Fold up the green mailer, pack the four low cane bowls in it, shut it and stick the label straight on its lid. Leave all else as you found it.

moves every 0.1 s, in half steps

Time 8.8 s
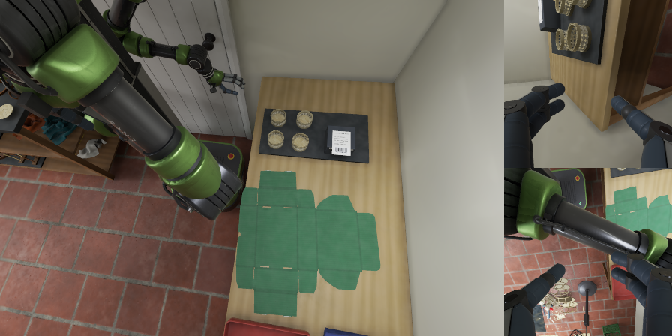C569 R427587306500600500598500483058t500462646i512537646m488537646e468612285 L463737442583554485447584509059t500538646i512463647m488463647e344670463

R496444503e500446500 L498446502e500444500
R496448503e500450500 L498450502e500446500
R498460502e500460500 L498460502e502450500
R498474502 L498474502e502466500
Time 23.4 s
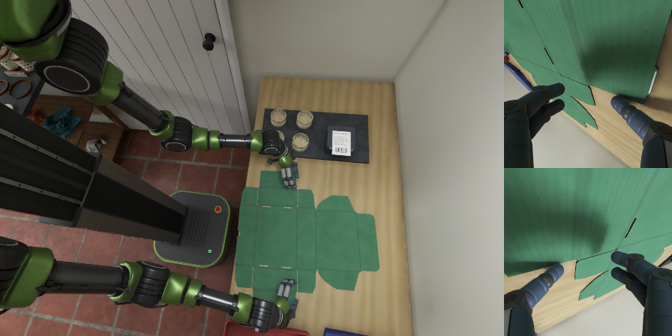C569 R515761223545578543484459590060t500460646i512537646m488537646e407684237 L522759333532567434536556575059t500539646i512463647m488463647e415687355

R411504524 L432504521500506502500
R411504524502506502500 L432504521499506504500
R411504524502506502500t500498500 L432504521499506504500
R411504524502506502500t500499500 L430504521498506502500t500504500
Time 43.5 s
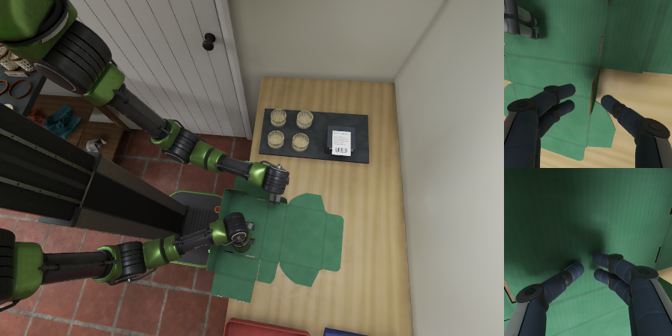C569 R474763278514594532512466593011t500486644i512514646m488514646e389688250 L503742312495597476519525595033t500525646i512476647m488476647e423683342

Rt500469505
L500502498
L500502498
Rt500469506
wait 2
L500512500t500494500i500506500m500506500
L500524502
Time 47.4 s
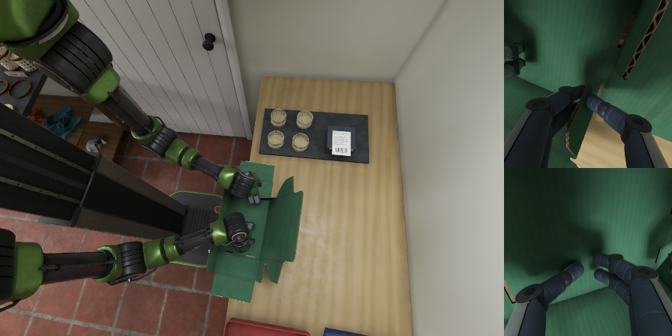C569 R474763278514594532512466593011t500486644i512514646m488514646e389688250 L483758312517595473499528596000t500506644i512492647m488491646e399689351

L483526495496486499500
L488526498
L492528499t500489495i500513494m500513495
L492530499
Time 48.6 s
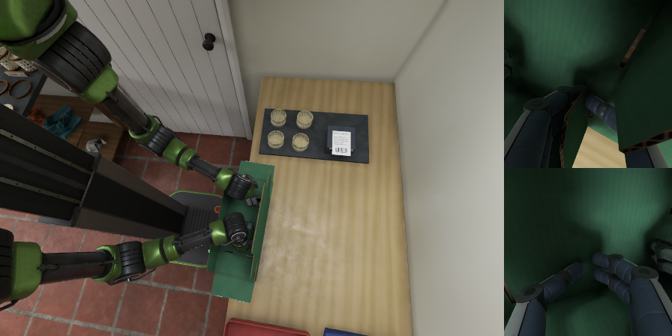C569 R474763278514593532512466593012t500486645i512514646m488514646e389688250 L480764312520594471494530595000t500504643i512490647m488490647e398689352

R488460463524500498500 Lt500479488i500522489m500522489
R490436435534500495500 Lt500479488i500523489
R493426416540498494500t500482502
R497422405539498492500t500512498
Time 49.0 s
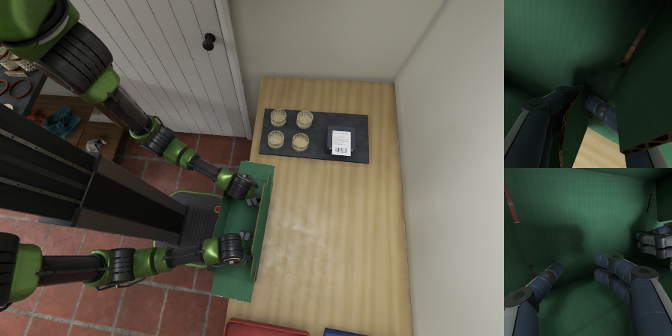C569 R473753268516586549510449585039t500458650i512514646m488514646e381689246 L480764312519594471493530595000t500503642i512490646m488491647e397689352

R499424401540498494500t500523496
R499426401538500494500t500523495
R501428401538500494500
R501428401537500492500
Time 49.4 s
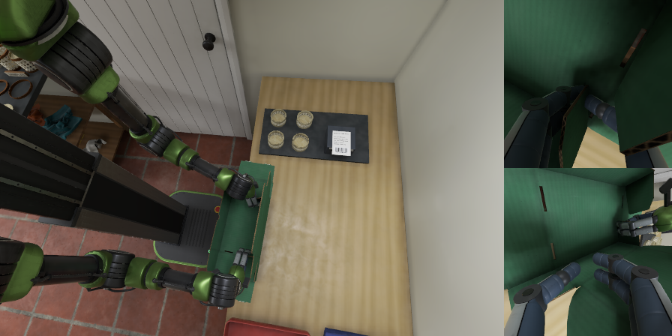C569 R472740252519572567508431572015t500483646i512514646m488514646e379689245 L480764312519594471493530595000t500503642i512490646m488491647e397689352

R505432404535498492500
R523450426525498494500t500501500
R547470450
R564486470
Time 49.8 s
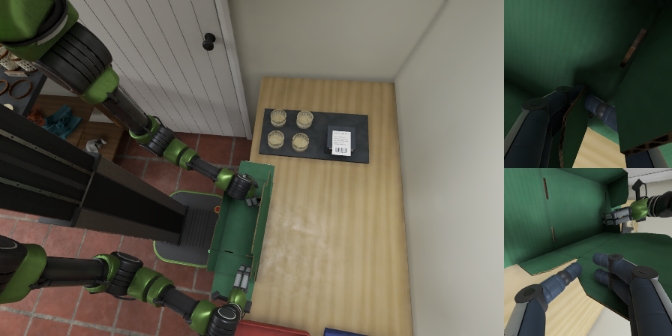C569 R477732241521561576504421562013t500484645i512514646m488515646e385689242 L480764312519594471493530595000t500503642i512490646m488491647e397689352

R565492478
R527500478
R483506472 L496524499
R447514470
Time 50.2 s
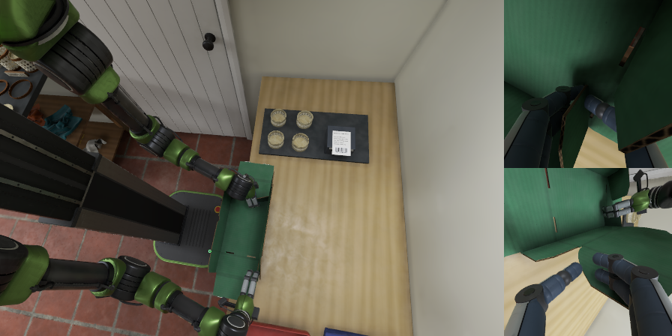C569 R480732236521561576505421562014t500484645i512514646m488515647e391688239 L480764312519594471493530595000t500503642i512489646m488491647e397689352

R436520466m500499500
R453544449
R485572431
R526594431
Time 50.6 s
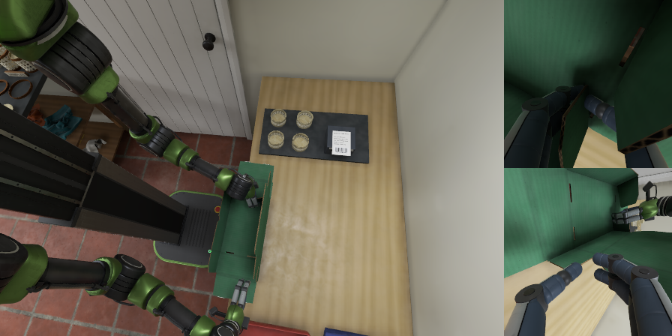C569 R473738229521561576505421562013t500484645i512514646m488515647e387688239 L480764312520594471493531595000t500503642i512489646m488491647e398689352

R556600445
R576596466
R581586487
R563560525
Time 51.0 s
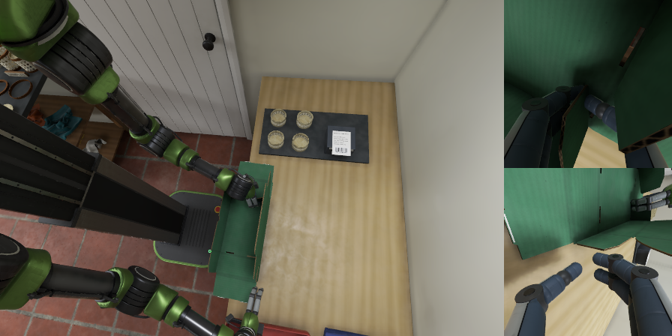C569 R485755222521561577504421561013t500484645i512514646m488514647e401685232 L480764312519594471493530595000t500503642i512490646m488491647e397689352

R537532557
R501510569
R469502562498502498500
R438502546495502497500
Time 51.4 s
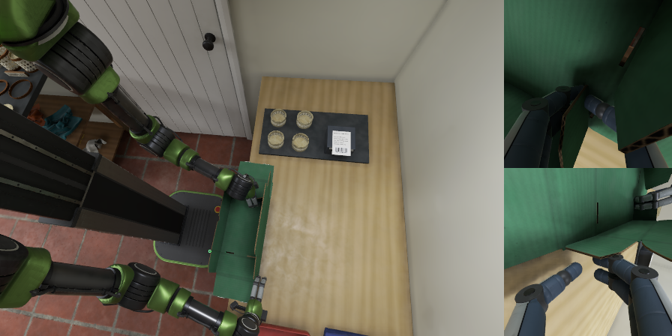C569 R485758232521562576505422562013t500484645i512514646m488514647e401685234 L480764312519594471493531595000t500503642i512489646m488491647e397689352

R418504535493502495500
R412506544491502493500
R418506559489502492500
R436504581480502491500
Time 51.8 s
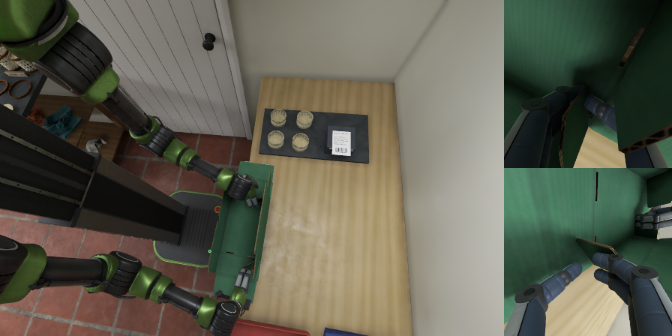C569 R472759239525565572503426567013t500484645i512515646m488514647e384689242 L480764312519594471493530595000t500503642i512490646m488491647e397689352

R458502594470504492500
R480502594463506494500
R498506591457508495500
R520506586452510493500 L496524499502500502500
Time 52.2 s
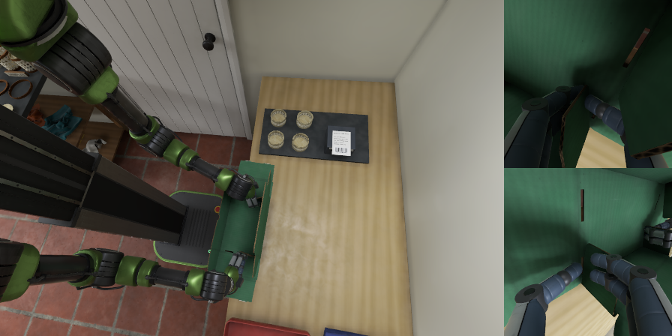C569 R468759251528576559503438579009t500484645i512512646m488509645e370689247 L481764312520594472493530595000t500503642i512489646m488491646e398689352

R537506581453510495500i500504501m500507502
R560502570463508496500i500501500m500507502
R571500556477506497500m500505501
R559498537m500504501
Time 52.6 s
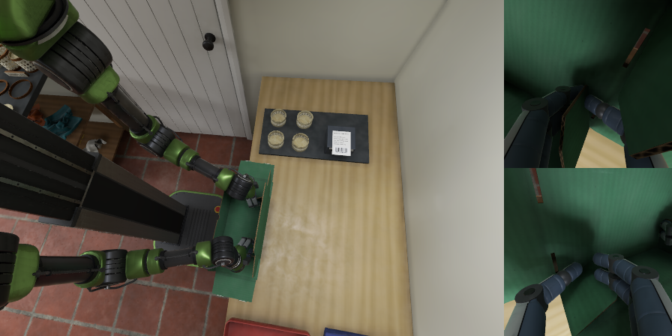C569 R477760264533587538506458591014t500484645i512515646m488515647e375689245 L481764312519594471493530595000t500503642i512489646m488491646e398689352

R533500519496502501500
R513500506498500500500
Rm500501500
hold
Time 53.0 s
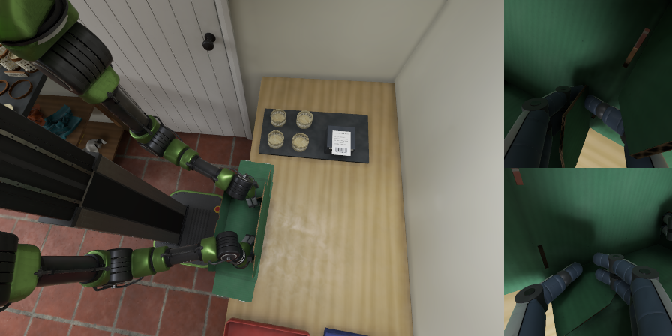C569 R480760266533587536506460591014t500484645i512515646m488516647e379689246 L481764312519594471493530595000t500503642i512489646m488491646e398689352

hold
R473500484502498500500t500491500i500509500m500510500
R446502468506496501500t500483500i500517500m500521499
R436502453516494501500t500479500i500521500m500529498
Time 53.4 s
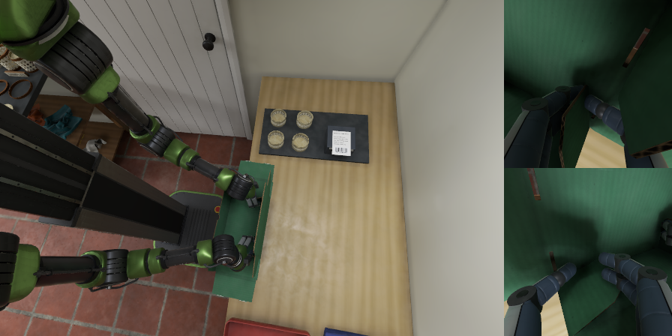C569 R475760263532587538505458591037t500473646i512525647m488529647e376689245 L481764312519594471493530595000t500503642i512489646m488491646e398689352

R446498452527494502500m500525498
R455478460527498506500i500509500m500511499
R456458475522504513500m500498501
R450436492515510520500m500493501
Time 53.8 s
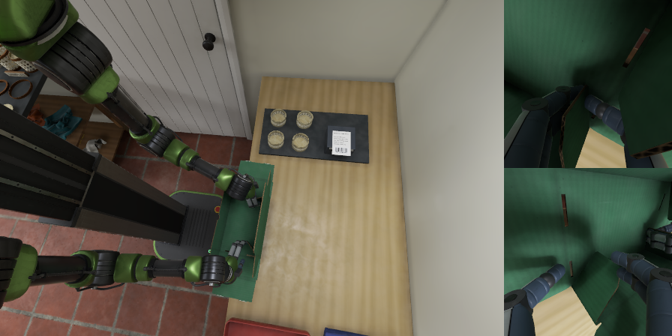C569 R466755257529581550507446584061t500462645i512537647m488543646e367689246 L481764312519594472493530595000t500503642i512489646m488491646e398689352

R443424499512516522500
R442428493509526519500
R441440483506536515500m500498500
R443450474506544509500
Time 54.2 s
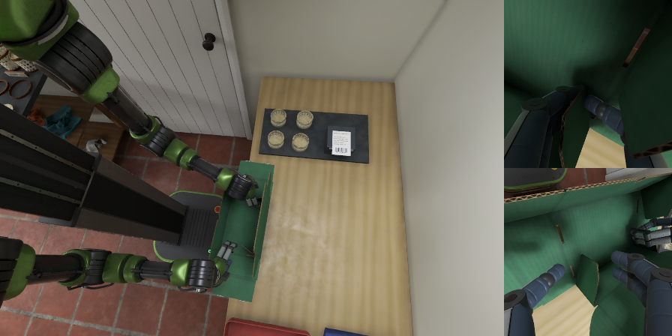C569 R457744256528582550525443578059t500462645i512537647m488538646e361688246 L481764312519594471493530595000t500503642i512489646m488491646e398689352

R445454472505546507500
R440462477505548507500
R434472482505548507500
R427480489505548507500
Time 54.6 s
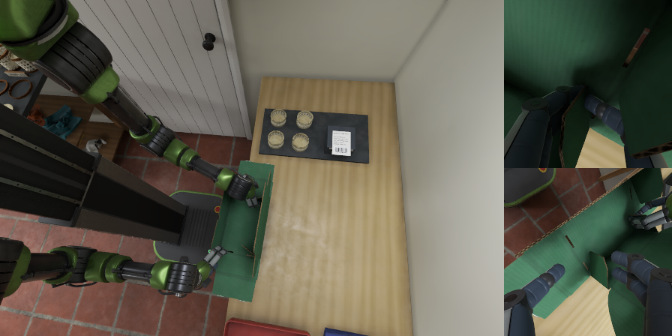C569 R446738252539582543548442567059t500461645i512538647m488538646e350685248 L481764312519594471493530595000t500503642i512489646m488491646e398689352

R424486494505548505500
R422488496505548505500
R427496497505546505500
R449532498503532506500
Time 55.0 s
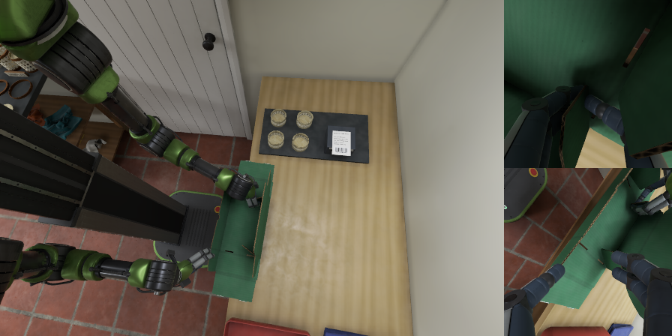C569 R435736251546582535563442552059t500461645i512538647m488538646e336680250 L481764312519594471493530595000t500503642i512489646m488491646e398689352

R475572498
R508598497
R531596493
R553564488500494500500
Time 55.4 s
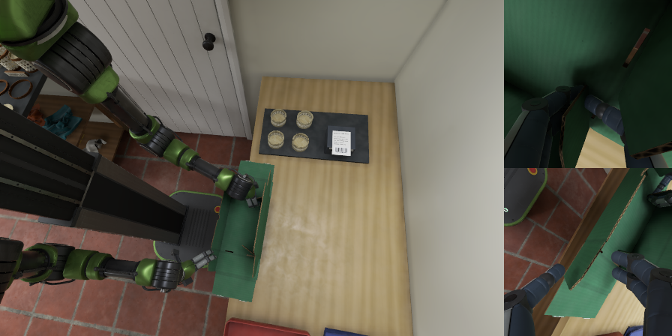C569 R435750250547582532568443546059t500461645i512538647m488538646e335680250 L481764312520594472493530595000t500503642i512489646m488491646e398689352

R565528486500486500500
R567502489500472500500
R560494497500462500500
R554492506500454500500
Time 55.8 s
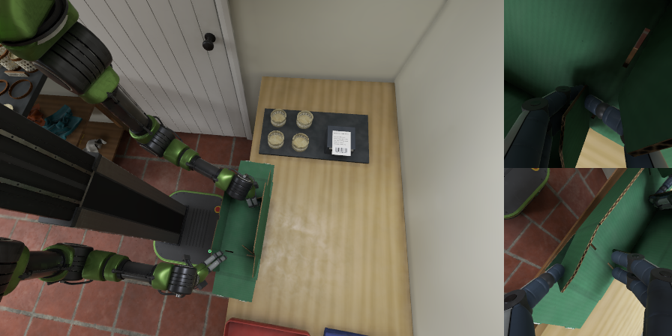C569 R445752249542582539560443556059t500461645i512538647m488538646e347684250 L481764312519594472493530595000t500503642i512489646m488491646e398689352

R551492512500452500500
R548494521500450500500
R545496527500450500500
R540496534500450500500
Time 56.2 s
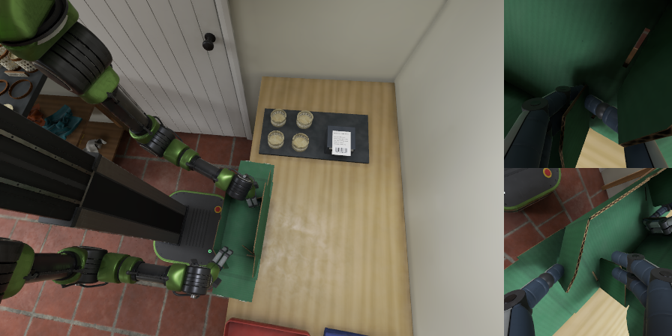C569 R451751252531582548544443569060t500461645i512538647m488538646e357687248 L481764312519594472493530595000t500503642i512489646m488491646e398689352

R534496539500452500500
R529498546500452500500t500501500
R526502553500454500500
R520508564500464500500
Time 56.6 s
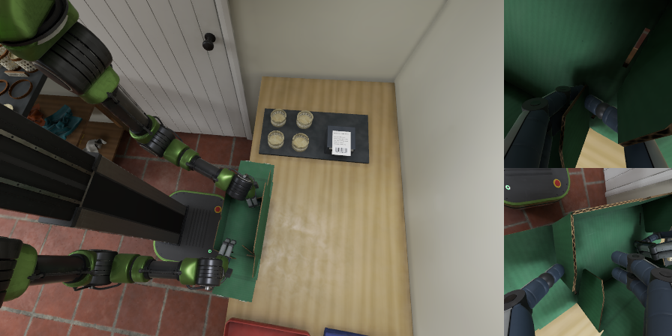C569 R456750260514582555521443580060t500461645i512538647m488538646e366689246 L481764312519594472493530595000t500503642i512489646m488491646e398689352

R516514576
R503524585502496500500
R487530585502508500500
R466534578502520500500
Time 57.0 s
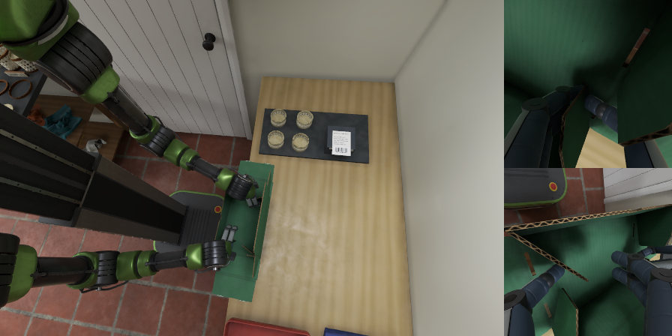C569 R457754274513582556518443580060t500461645i512538647m488538646e369689245 L481764312519594471493530595000t500503642i512489646m488491646e398689352

R452530568500528500500t500501500
R458520545500524500500
R475510522t500501500
hold
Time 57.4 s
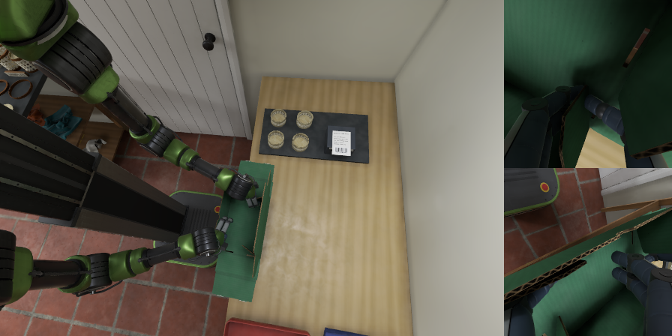C569 R451757281520582553527443578059t500461645i512538647m488538646e363688242 L481764312519594472493530595000t500503642i512489646m488491646e398689352

hold
hold
R526492472502484502500
R550482442502472502500
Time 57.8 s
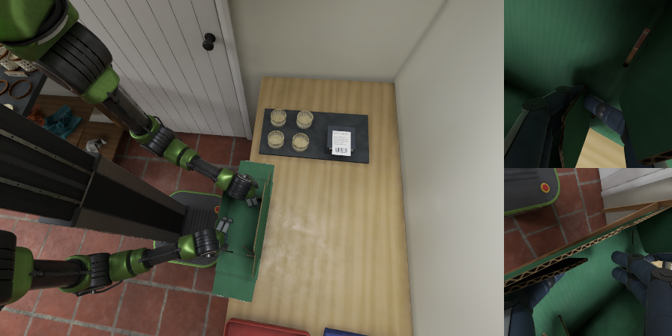C569 R452757279517582555525443578058t500462645i512538647m488538646e364688242 L480764312519594471493530595000t500503642i512489646m488491646e398689352

R551476411504474499500
R529478398508488497500t500499500
R494480398517508495500
R466476410525520492500
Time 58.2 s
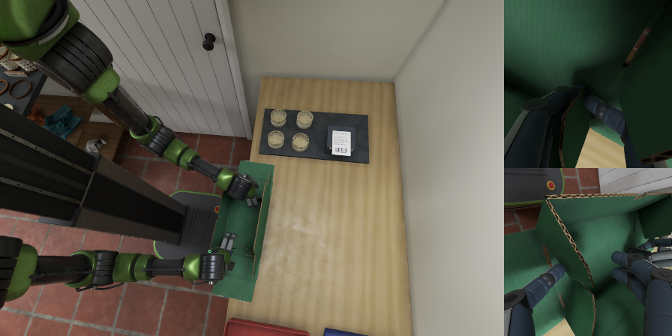C569 R456753263515578561519437575059t500462645i512538647m488538646e367689245 L481764312519594471493530595000t500503642i512489646m488491646e398689352

R434472440521520495500
R407468474514514496500
R394468511
R399470538
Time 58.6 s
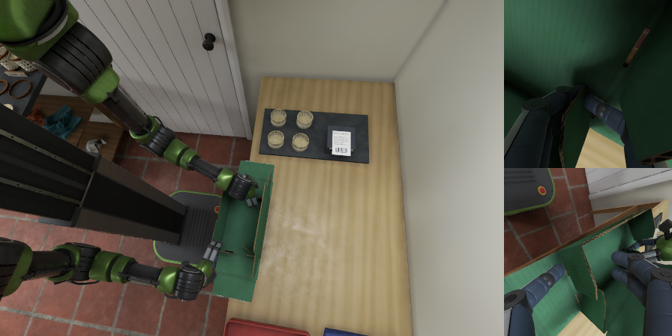C569 R441747260523572565523431568059t500461645i512538647m488538646e351686250 L481764312519594471493530595000t500503642i512489646m488491646e398689352

R433478561
R474488569
R522494547
R547498515
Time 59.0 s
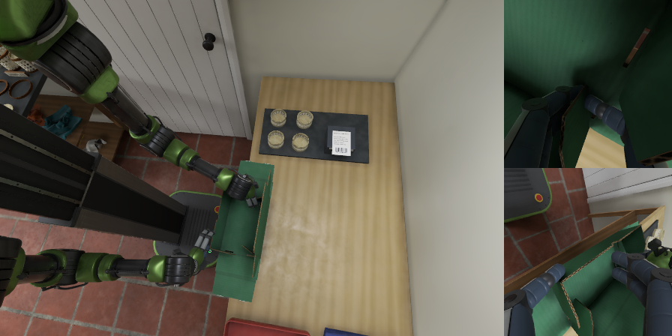C569 R437745269523572565523431569059t500461645i512538647m488538646e343683246 L480764312520594472493530595000t500503642i512489646m488491646e398689352

R536496470
R510496434502500500500
R500508407508502497500
R507522392512504496500
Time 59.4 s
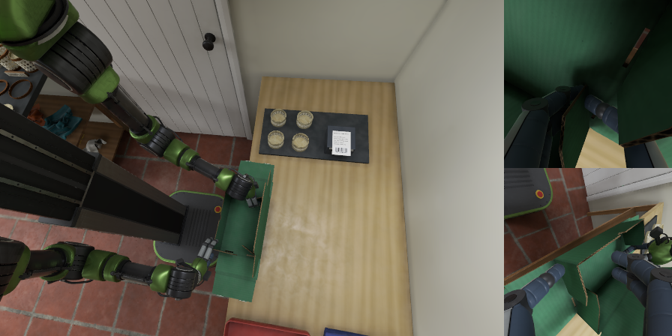C569 R440745259523570567523429567059t500461645i512538647m488538646e347684251 L480764312519594471493530595000t500503642i512489646m488491646e398689352

R520534385515506494500
R526540383517508493500
R516542384517508493500
R500542387517508493500
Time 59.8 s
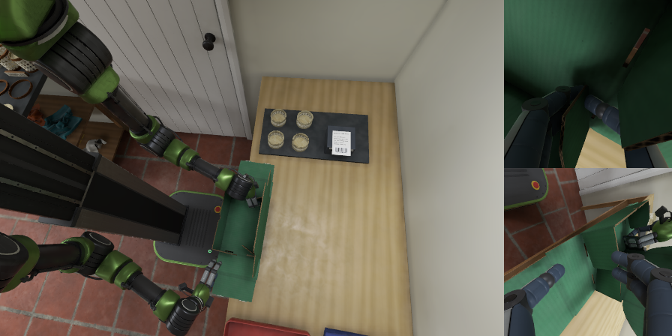C569 R443751240529562573522422558059t500461645i512538647m488538646e359687256 L481764312519594471493530595000t500503642i512489646m488491646e398689352

R485540391515508494500
R475540393515508494500
R475540395515508494500
R480546396515506494500
